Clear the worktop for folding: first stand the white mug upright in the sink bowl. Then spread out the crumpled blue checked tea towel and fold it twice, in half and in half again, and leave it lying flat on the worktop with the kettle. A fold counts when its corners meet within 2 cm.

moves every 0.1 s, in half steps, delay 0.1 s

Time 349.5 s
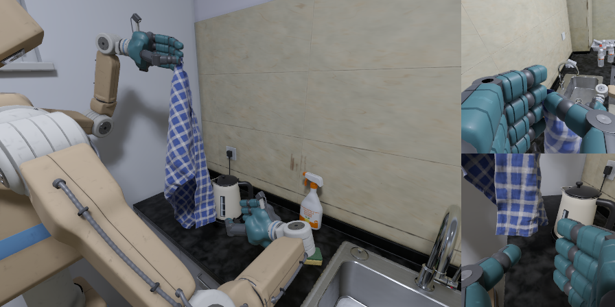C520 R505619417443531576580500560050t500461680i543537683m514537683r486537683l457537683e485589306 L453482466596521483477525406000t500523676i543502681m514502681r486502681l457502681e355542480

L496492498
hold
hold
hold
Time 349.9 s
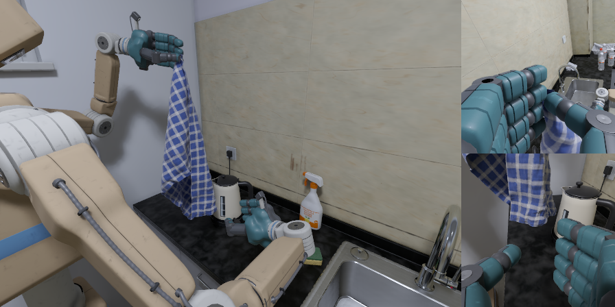C520 R505619417443531576580500560050t500461680i543537683m514537683r486537683l457537683e485589306 L453481466596521483478525406000t500523676i543502681m514502681r486502681l457502681e355542480

hold
hold
hold
hold
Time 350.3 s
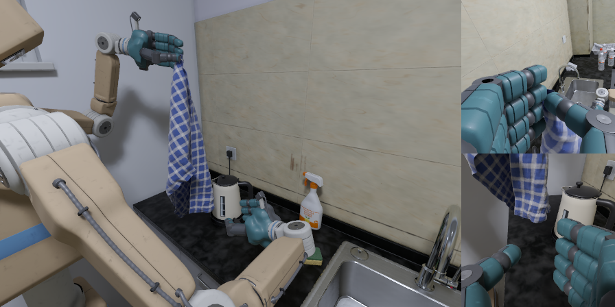C520 R505619417443531576580500560050t500461680i543537683m514537683r486537683l457537683e485589306 L453481466596521483478525406000t500523676i543502681m514502681r486502681l457502681e355542480

hold
hold
hold
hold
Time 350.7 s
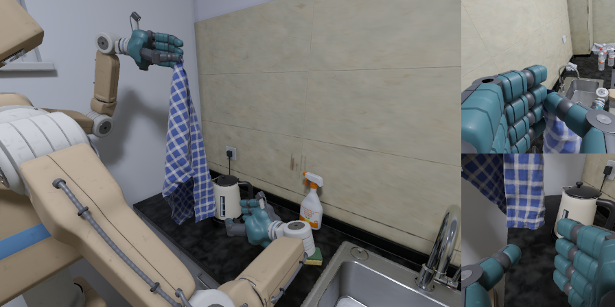C520 R505619417443531576580500560050t500461680i543537683m514537683r486537683l457537683e485589306 L453481466596521483478525406000t500523676i543502681m514502681r486502681l457502681e355542480

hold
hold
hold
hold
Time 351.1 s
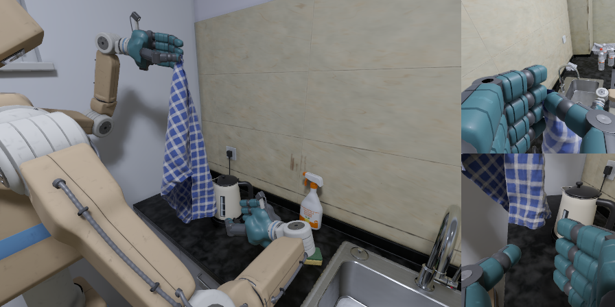C520 R505619417443531576580500560050t500461680i543537683m514537683r486537683l457537683e485589306 L453481466596521483478525406000t500523676i543502681m514502681r486502681l457502681e355542480

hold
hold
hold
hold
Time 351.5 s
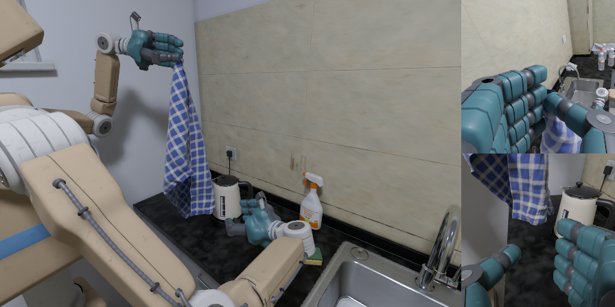C520 R505619417443531576580500560050t500461680i543537683m514537683r486537683l457537683e485589306 L453481466596521483478525406000t500523676i543502681m514502681r486502681l457502681e355542480

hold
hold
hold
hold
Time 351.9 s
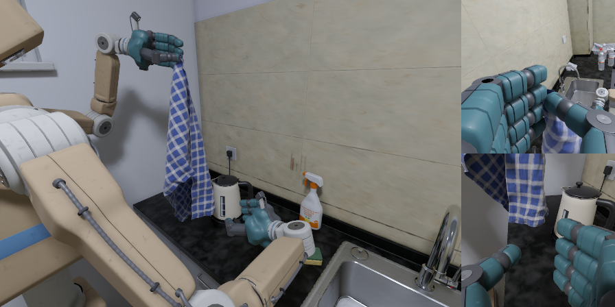C520 R505619417443531576580500560050t500461680i543537683m514537683r486537683l457537683e485589306 L453481466596521483478525406000t500523676i543502681m514502681r486502681l457502681e355542480

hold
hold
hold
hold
